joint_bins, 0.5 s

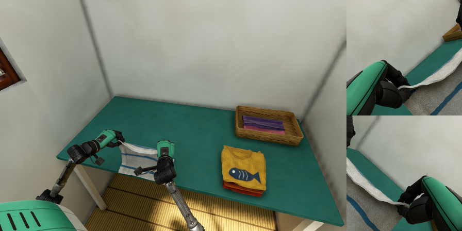R joints 73 37 -29 117 37 -70 28, 644 -112 998, 54 19 -82, 77 30 57, 0, tips 15 39 124, 22 54 126, 4 54 125, -13 48 122, -28 51 109. L joints 67 28 -23 120 27 -79 26, 637 115 1001, 56 -16 -82, -79 21 -58, 0, tips 15 -40 123, 21 -54 125, 4 -53 125, -12 -48 122, -28 -50 110. Torso joints 106. Base. Camera 146 -350 1651, 74 26 -62, 31 -95 -4

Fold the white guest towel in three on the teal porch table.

153 119 129 114 139 111 123 0 128 128 128 128 128 128 128 128 128 128 128 128 128 128 128 154 121 129 116 138 110 124 0 128 128 128 128 128 128 128 128 128 128 128 128 128 128 128 128 128 128 128
